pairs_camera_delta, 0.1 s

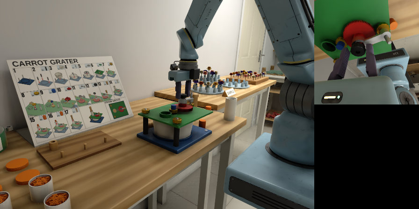R 107 -40 779, -2 96 28, 76 -17 63, 37. Camera 328, 2 -96 -28

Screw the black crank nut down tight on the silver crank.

position x=-7 y=-1 z=+5 rotation rx=+0.5 ry=-26.9 rz=-7.8
